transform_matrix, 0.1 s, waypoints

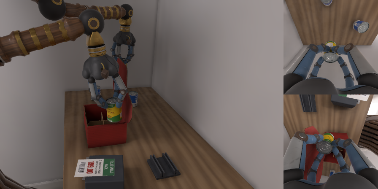R 543 -200 202, 18 -1 -98, -69 71 -13, 44, tips 0 -46 178, 17 0 178, 0 18 177, -50 0 178. L 734 345 227, 0 11 -99, -71 -70 -8, 45, tips 0 17 177, 17 1 177, 1 -48 178, -46 1 178. Base. Camera 415 -928 532, 31 88 -37, 95 -31 6
right matrix: -0.700 -0.691 0.181 0.543 -0.704 0.711 -0.006 -0.200 -0.124 -0.131 -0.984 0.202; gripper: 0.044; thumb: 0.000 -0.046 0.178; index: 0.017 0.000 0.178; middle: 0.000 0.018 0.177; ring: -0.050 0.000 0.178
left matrix: 0.704 -0.710 0.001 0.734 -0.706 -0.700 0.109 0.345 -0.077 -0.078 -0.994 0.227; gripper: 0.045; thumb: 0.000 0.017 0.177; index: 0.017 0.001 0.177; middle: 0.001 -0.048 0.178; ring: -0.046 0.001 0.178
base: 0.000 0.000 0.000

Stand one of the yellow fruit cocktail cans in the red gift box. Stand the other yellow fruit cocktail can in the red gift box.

right matrix: -0.708 -0.698 0.109 0.548 -0.702 0.712 0.000 -0.149 -0.078 -0.076 -0.994 0.192; gripper: 0.029; thumb: 0.000 -0.034 0.174; index: 0.008 -0.005 0.173; middle: -0.007 0.008 0.172; ring: -0.030 -0.001 0.172
left matrix: 0.704 -0.711 -0.001 0.733 -0.705 -0.699 0.118 0.345 -0.085 -0.083 -0.993 0.229; gripper: 0.031; thumb: 0.000 0.011 0.174; index: 0.008 -0.003 0.172; middle: -0.003 -0.029 0.171; ring: -0.029 -0.004 0.172
